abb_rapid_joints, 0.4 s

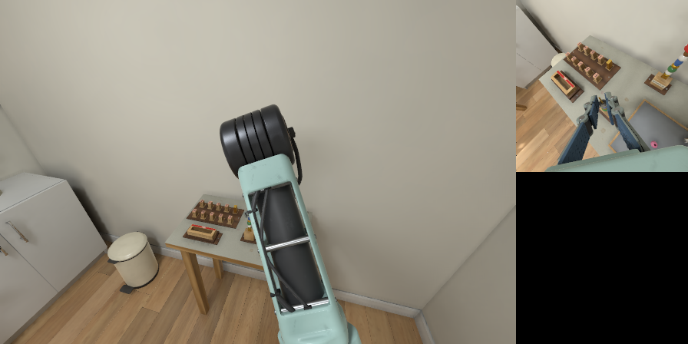R joints -16 37 -33 114 97 39 63, 623 -8 167, 57 28 -77, 44 -90 0, 17. Torso joints 394. Base. Camera 8 113 754, 83 -21 -52, -25 -97 0
MoveAbsJ [-15.7,36.7,-33.3,114.3,97.1,39.1,62.8], vmax, fine, tool0;
g_MoveTo 16.7;
Set_torso [394.4];
Set_base [0.0,0.0,0.0];

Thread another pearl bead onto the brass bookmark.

MoveAbsJ [-15.8,36.6,-33.3,114.4,97.1,39.1,62.8], vmax, fine, tool0;
g_MoveTo 32.1;
Set_base [-0.1,0.0,0.0];
